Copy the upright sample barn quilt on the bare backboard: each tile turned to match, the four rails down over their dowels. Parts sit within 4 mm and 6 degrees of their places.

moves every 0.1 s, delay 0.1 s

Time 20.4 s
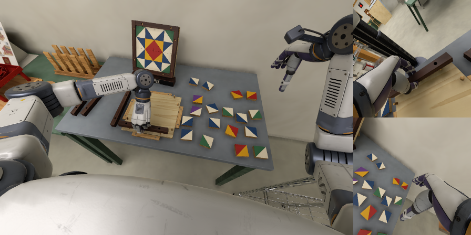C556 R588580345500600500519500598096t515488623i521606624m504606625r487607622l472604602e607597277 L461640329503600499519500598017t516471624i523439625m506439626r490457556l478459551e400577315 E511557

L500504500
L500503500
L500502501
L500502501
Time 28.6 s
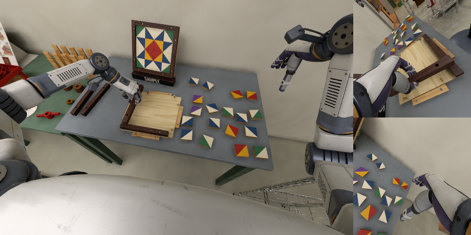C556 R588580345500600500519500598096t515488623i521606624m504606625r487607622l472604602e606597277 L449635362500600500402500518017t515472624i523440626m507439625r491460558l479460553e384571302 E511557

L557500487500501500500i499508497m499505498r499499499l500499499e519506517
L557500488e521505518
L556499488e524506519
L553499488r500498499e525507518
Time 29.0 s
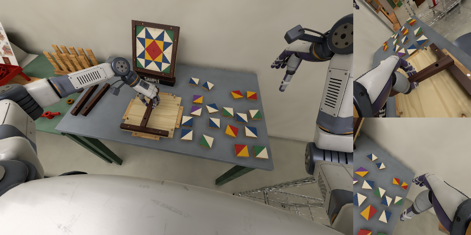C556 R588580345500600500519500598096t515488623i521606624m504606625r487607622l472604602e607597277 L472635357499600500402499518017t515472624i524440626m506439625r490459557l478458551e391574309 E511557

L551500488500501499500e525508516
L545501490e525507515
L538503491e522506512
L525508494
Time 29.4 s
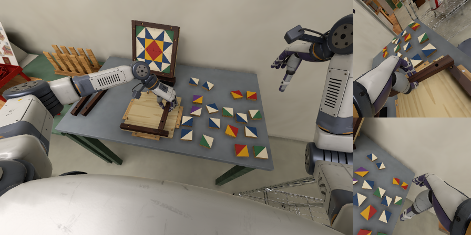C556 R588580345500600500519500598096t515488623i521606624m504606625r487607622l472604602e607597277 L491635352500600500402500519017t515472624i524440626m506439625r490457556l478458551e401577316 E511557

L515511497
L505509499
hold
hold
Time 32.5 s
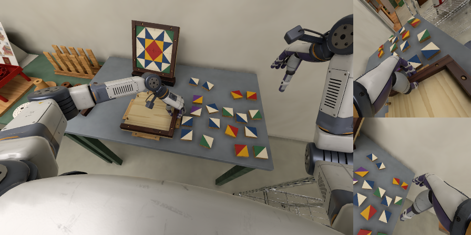C556 R588580345500600500519500598096t515488623i521606624m504606625r487607622l472604602e607597277 L499647350500600499401500516019t515473624i524440625m506439625r490457556l478458551e408583317 E511557

Lt500504500i500495500m500495500
Lt500506500i500490500m500493500r500501502l500500502
Lt500501500i499493500r500502506l500501503
Lr500501504
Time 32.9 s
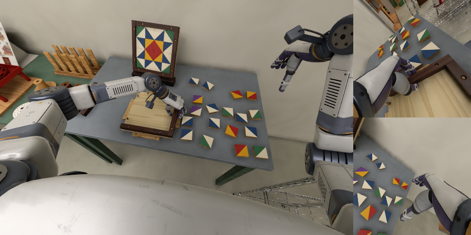C556 R588580345500600500519500598096t515488623i521606624m504606625r487607622l472604602e607597277 L499647350500600499401500516031t515478625i524432625m506432625r490458557l478458552e408583317 E511557

L500499500r500503504l501502505
L500492500m500499500r500502504l500501503
L500482500t500503500i500496500m500496500l500500503
L499469500500499500500l500500502
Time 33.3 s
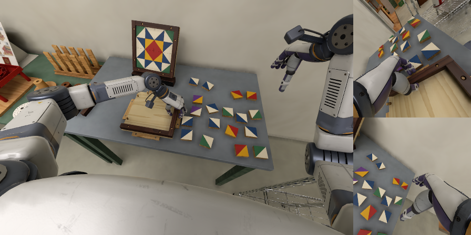C556 R588580345500600500519500598096t515488623i521606624m504606625r487607622l472604602e607597277 L499645350500600499401500516032t515477625i524430625m506430625r490461563l478460557e408583317 E511557

L498461500500497501500r500499502e491480504
L493453501500496501500e486475502
L487449500500495500500l501501501e482474499
L475451500500495500500
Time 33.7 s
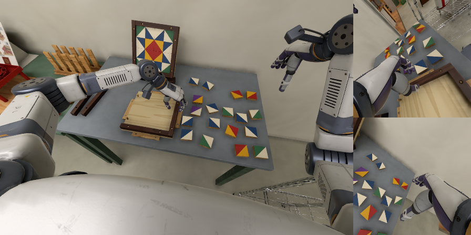C556 R588580345500600500519500598096t515488623i521606624m504606625r487607622l472604602e606597277 L497630350499600499401499512038t515480625i524426625m506427625r490460566l478460559e404576318 E511557

L465458501500495500500
L454474501500495500500
L447489501500495500500
L444499501499495500500
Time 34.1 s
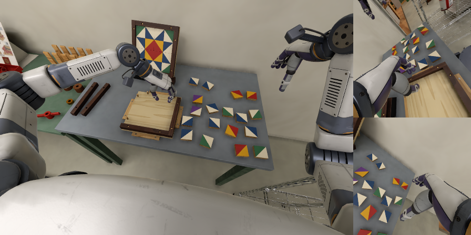C556 R588580345500600500519500598096t515488623i521606624m504606625r487607622l472604602e606597277 L483615351500600500400500505038t515480625i524426625m506427625r490460566l479461559e393568313 E511557

L445501502500495500500
L452501502500495500500
L459500501500495500500e479488476
L468500501500495500500
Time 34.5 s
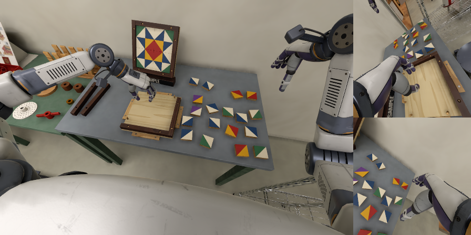C556 R589579345500600500519500598096t515488623i521606624m504606625r487607622l472604602e607597277 L463615351500600500400500499038t515480625i524426625m506427625r490460566l479461559e380565300 E511557

L476500501500496501500
L486501500500497501500
hold
hold
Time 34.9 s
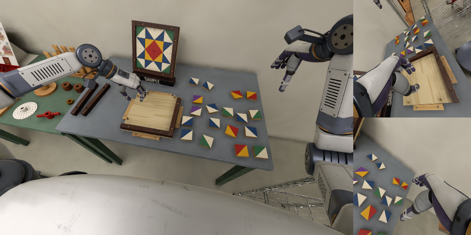C556 R588580345500600500519500598096t515488623i521606624m504606625r487607622l472604602e607597277 L455616352500600500400500493038t515480625i524426625m506427625r490460566l479461559e375562294 E511557

hold
L500500500 B500503503
B500512512
B500527525
B501542538
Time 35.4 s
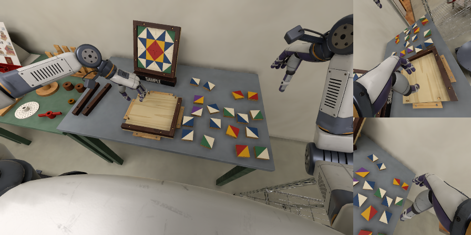C556 R588580345500600500519500598096t515488623i521606624m504606625r487607622l472604602e605597277 L454615352499600500400499493038t515480625i524426625m506427625r490460566l479461559e374562294 E511557

B502552548
B503558553
B506560556
B509556553
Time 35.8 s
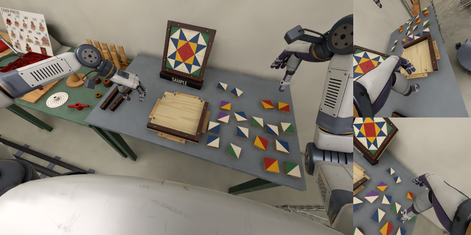C557 R588580345500600500519500598096t515488623i521606624m504606625r487607622l472604602e607597276 L455616351499600500400499493038t515480625i524426625m506427625r490460566l479461559e375561294 E511557

B509549547
B508538536
B507524524
B503510510
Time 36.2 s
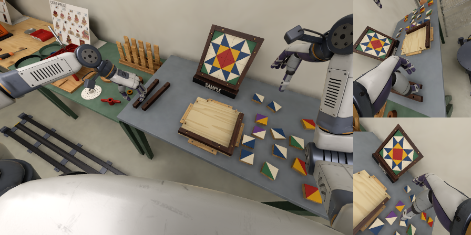C557 R589580345501600499519500598096t515488623i521606624m504606625r487607622l472604602e608597276 L455616351500600500400500493038t515480625i524426625m506427625r490460566l479461559e376561293 E511557

hold
hold
hold
hold
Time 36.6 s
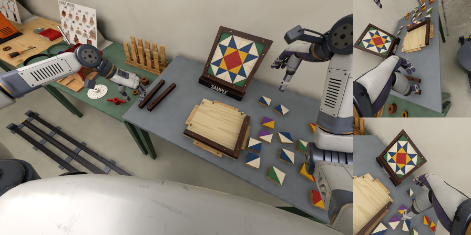C556 R588580345500600500519500598096t515488623i521606624m504606625r487607622l472604602e606597277 L454615352499600500400499493038t515480625i524426625m506427625r490460566l479461559e374562294 E511557

hold
hold
hold
hold
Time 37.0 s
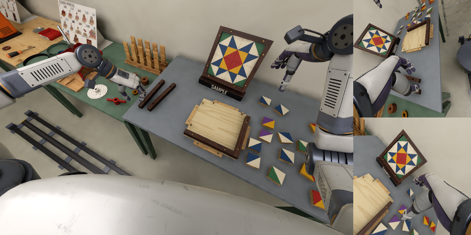C556 R589580345500600500519500598096t515488623i521606624m504606625r487607622l472604602e607597277 L455616351499600500400499493038t515480625i524426625m506427625r490460566l479461559e375562294 E511557

hold
hold
E498500
E482498
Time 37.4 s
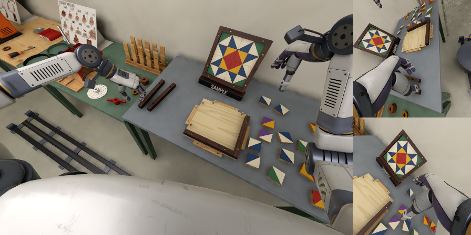C556 R588580345500600500519500598096t515488623i521606624m504606625r487607622l472604602e607597277 L455616351499600500400499493038t515480625i524426625m506427625r490460566l479461559e375562294 E511557

E453495
E419492
E391489
E376487
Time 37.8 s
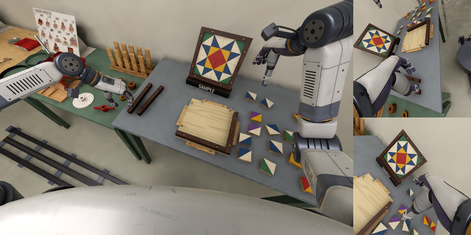C556 R570580357500600500504500600096t515488623i521606624m504606625r487607622l472604602e598597293 L437616343499600500402499478038t515480625i524426625m506427625r490460566l479461559e367562274 E502556

E378487
E397489
E430493
hold
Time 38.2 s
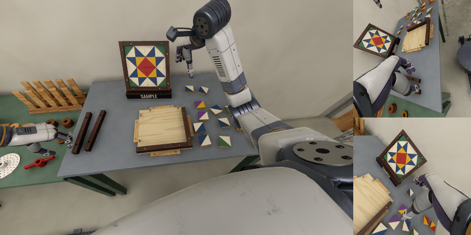C552 R501581374500600500455500589096t515488623i521606624m504606625r487607622l472604602e557598332 L391617297499600500426499433038t515480625i524426625m506427625r490460566l479461559e364563203 E473553

hold
hold
hold
hold
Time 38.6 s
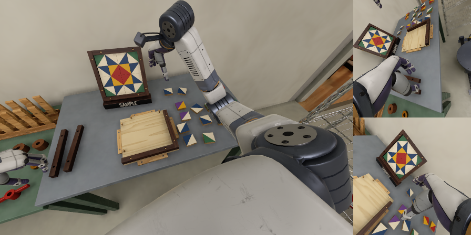C552 R483581373500600500444500583096t515488623i521606624m504606625r487607622l472604602e544598338 L384617282499600500435499424038t515480625i524426625m506427625r490460566l479461559e369563186 E466552

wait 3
Ri501500500r500487501l500497502
Ri502500500m501500500r500460494l502476507
Ri502500500m502500500r502440468l506444494
Rm502500500r503451451l507440465
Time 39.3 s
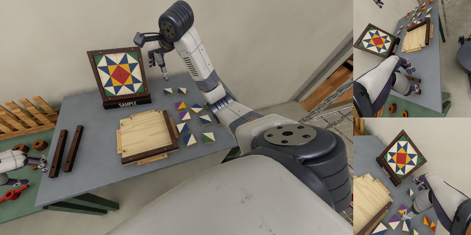C552 R483581373500600500444500583096t515488623i523605624m505606625r487576619l473587609e544598338 L384617282499600500435499424038t515480625i524426625m506427625r490460566l479461559e369563185 E465552

Rr503478455l504465454
Rl501493468
Rl500501487
Rt500502501i500497501m500498500r500500497l501501495
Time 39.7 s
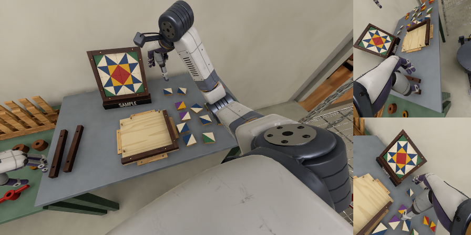C552 R483581373500600500444500583096t515488623i523606624m506606625r490540568l478539563e544598338 L384617282499600500435499424038t515480625i524426625m506427625r490460566l479461559e369563185 E465552

R504506500500501500500t500512501i500485501m500488500e509501499
R508513502500502500500t500511501m500488500e522502498
R515523504500503500500t500513500i501489500m500488500e538503495
R520531505500504500500t500503500i501501500m500499500e550501492
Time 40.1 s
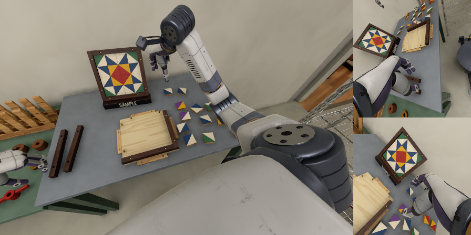C552 R485584374500600500445500584079t515499624i523591626m506595625r490540566l479539560e547599338 L384617282500600500435499424038t515480625i524426625m506427625r490460566l479461559e369563185 E465552

R526539506500504500500t500514500i500494500m500493499r500500499l500500498e557501487
R529543507500503500500t500505500i500496500m500495500r499500500l500499500e554506480
R532546508500503501500m500495500
R534545509500503501500m500498501r500500501l500500501
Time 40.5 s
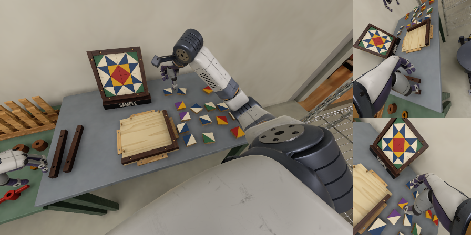C552 R494600376500600500449500586063t515509624i524586626m506588625r490540566l479539559e567600333 L384617282500600500435499424038t515480625i524426625m506427625r490460566l479461559e369563185 E465552

R536544510500504500500m500499500
R538543510500504500500
R539542510500504500500
R541540511500503500500
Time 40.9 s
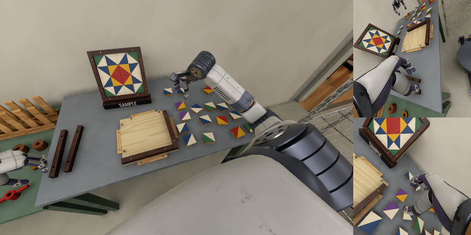C552 R509617380500600500453500588064t515508624i524586626m506587625r490540566l479539560e583604321 L384617282500600500435499424038t515480625i524426625m506427625r490460566l479461559e369563185 E465552

R543537511500503500500
R546535512500504499500
R548531512501504500500
R549527513501504500500
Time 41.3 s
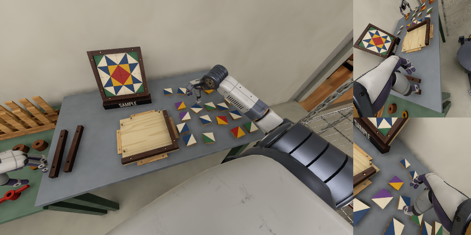C552 R526631384500600499457500590064t515508624i524586626m506587625r490540566l479539560e595604310 L384617282500600500435499424038t515480625i524426625m506427625r490460566l479461559e369563185 E465552

R550520513500503500500
R551515514500503499500
R542514511500504499500
R530516508500504500500
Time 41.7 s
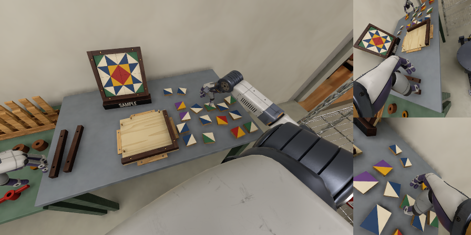C552 R545639389500600500461500592064t515508624i524586626m506587625r490540566l479539560e603601302 L384617282500600500435499424038t515480625i524426625m506427625r490460566l479461559e369563185 E465552

R516519504500504500500
R507519502500503500500
R501515500
R500507500
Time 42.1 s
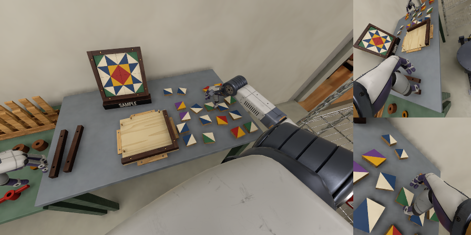C552 R551646391500600500466500594064t515508624i524586626m506587625r490540566l479539560e604602299 L384617282499600500435499424038t515480625i524426625m506427625r490460566l479461559e369563185 E465552

R500502500501501500500
hold
hold
R499505500500500499500
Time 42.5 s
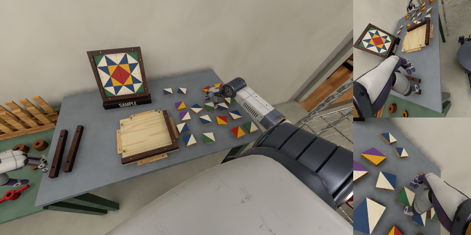C552 R551647391500600500467500594064t515508624i524586626m506587625r490540566l479539560e603603298 L384617282499600500435499424038t515480625i524426625m506427625r490460566l479461559e369563185 E465552

R499510500
R499514500
R500513500t500505500i500496500m500495500
R500510500
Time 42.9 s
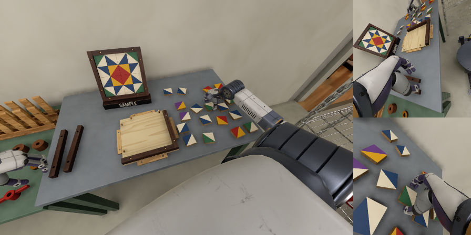C552 R551651391500600500467500594064t515508624i524586626m506586625r490540566l479539560e602604298 L384617282499600500435499424038t515480625i524426625m506427625r490460566l479461559e369563185 E465552

R500506500t500505500i500496500m500495500
R500503500t500504500i500495500m500495500
R500502500t500504500m500495500
Rt500499500i500495500m501500500
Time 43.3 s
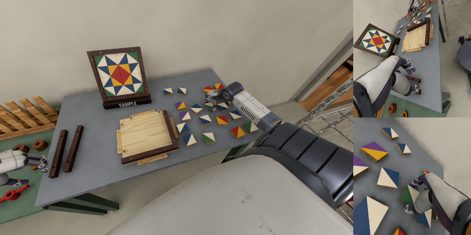C552 R551653391500600500467500594052t515513624i524580626m506580625r490540566l479539560e602605297 L384617282499600500435499424038t515480625i524426625m506427625r490460566l479461559e369563185 E465552

R500500500t500502500i500499500m500499500
R500493499t500508499i499497499m500497499r500500498l500500498
R499484499500499500500t500514499i499495499m500494499r500500497l501500497
R496474496500493500500r500500497
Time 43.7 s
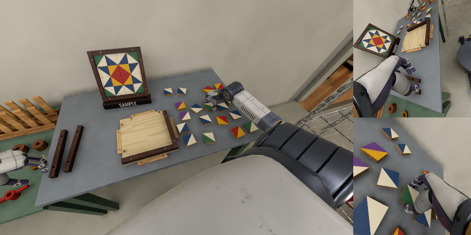C552 R551652391500600500467500594051t515514624i524579625m506579625r490540565l479539559e602605297 L384617282499600500435499424038t515480625i524426625m506427625r490460566l479461559e369563185 E465552

R490471491500486500500t501514499i500493500m500493499r500500497l501501497 L500500499
R480474482500481500500r500500497
R470481474500479500500t501513498r500500497l500500498
R464489468499479500500i499493499r500500497l500500498
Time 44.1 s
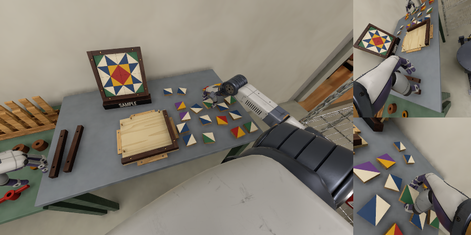C552 R545642386501600501449500586050t515515625i524579626m506579625r490540561l479540555e606600299 L384617282499600500435499424038t515480625i524426625m506427625r490460566l479461559e369563185 E465552

R461495465499479500500
R460499464499480501500r500501497l500501498
R461501465500480501500
R461500465500479501500
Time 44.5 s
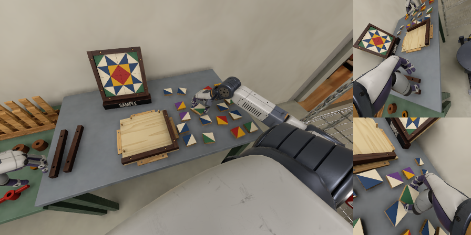C552 R531640373501600500428500569049t515514624i524579626m506579625r490540558l479540553e607597300 L384617282499600499435499424038t515480625i524426625m506427625r490460566l479461559e369563185 E465552

R460500464500479500500r499501499l500501498
R460500464500479500500e490506510
R460500465499480500500
R460500464499480501500r500501499
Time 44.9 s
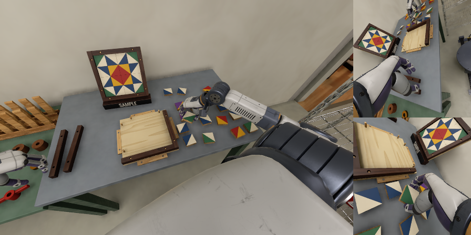C552 R515640359501600501411500546049t515514624i524579626m506579625r490541557l478542551e605598303 L384617282499600499435499424038t515480625i524426625m506427625r490460566l479461559e369563185 E465552

R461500465500479501500
R461500465500479501500
R461500465499480500500
R462499466499480500500
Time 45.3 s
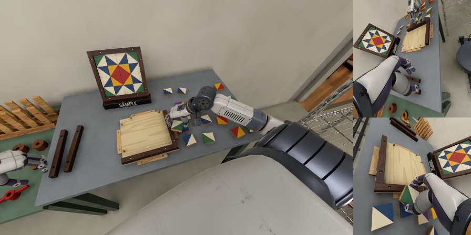C552 R500640345500600501402500520049t515514624i524579626m506579625r490542556l478542551e598602308 L384617282499600499435499424038t515480625i524426625m506427625r490460566l479461559e369563185 E465552

R465500469500480500500
R470501473500479500500e472515510
R474504477500479500500
R481506483499480501500
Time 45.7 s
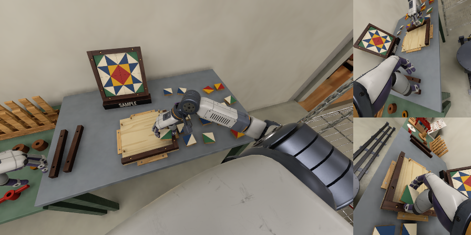C552 R487640333501600501400501492049t515514624i524579626m506579625r490542556l478542551e587608313 L384617282499600499435499424038t515480625i524426625m506427625r490460566l479461559e369563185 E465552

R487507488499481501500
R493505494499487500500
R497502498500495500500
hold
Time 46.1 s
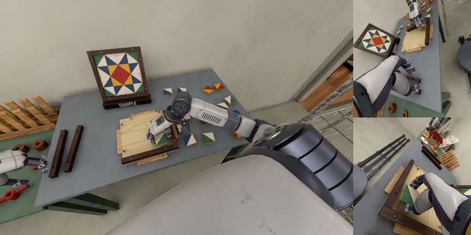C552 R482642329500600500404500471049t515514624i524579626m506579625r490542556l478542551e580610316 L384617282499600499435499424038t515480625i524426625m506427625r490460566l479461559e369563185 E465552

R501500500
hold
hold
hold
R500500501
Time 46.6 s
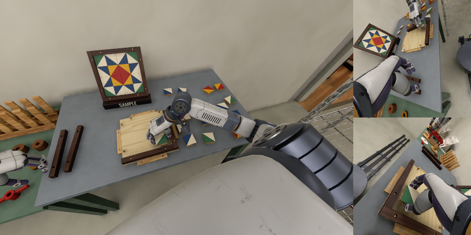C552 R482642329500600500404500471049t515514624i524579626m506579625r490542556l478542551e580610316 L384617282500600500435499424038t515480625i524426625m506427625r490460566l479461559e369563185 E465552

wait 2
R500505500500499500500
R500511500500499501500
R500515500
R501515500
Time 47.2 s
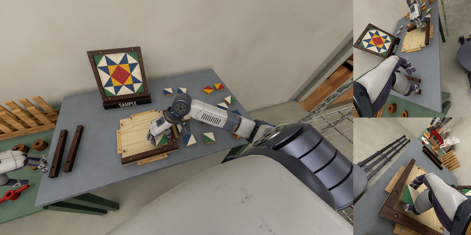C552 R482645329499600500405499470049t515514624i524579626m506579625r490542556l478542551e581610316 L384617282499600500435499424038t515480625i524426625m506427625r490460566l479461559e369563185 E465552

R501513499
R501509498
R500506497
R501503496t502510499i500495499m499495499r500501500
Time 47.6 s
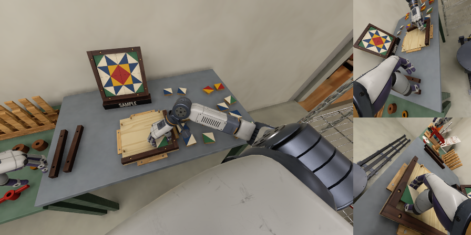C552 R482650329499600500405499470049t515514624i524579626m506579625r490542556l478542551e581611314 L384617282499600500435499424038t515480625i524426625m506427625r490460566l479461559e369563185 E465552

R501502497t501503500i500498500m500498500
R502501499t500499500i500501500m500501500r500499500
R501500500500500498500t500497500i500503500m500503500r500499500
R500499500501500495500t500495500i500505500m500505500
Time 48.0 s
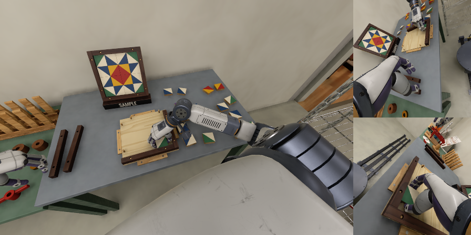C552 R483650328499600500405499470052t515513624i524580626m506580626r490542556l478542551e582612313 L384617282499600500435499424038t515480625i524426625m506427625r490460566l479461559e369563185 E465552

R498497500503500490500t500495500i500505500m500505500r500500503l500499504
R497494500505500485500t500497500i500503500m500503500r500499504l500499503
R497492500505500482500r500499507l501498506
R499492501505500482500l500499503
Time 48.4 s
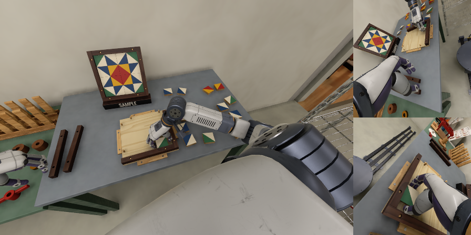C552 R483649328514599505406515471062t515508624i524585626m506585625r490541560l478541554e577612317 L384617282499600499435499424038t515480625i524426625m506427625r490460566l479461559e369563185 E465552

R505495503504500488500t500501500r500500504l500500503
R512498504l500500502
R514500504r500500502l501499502
R513500503l501500501
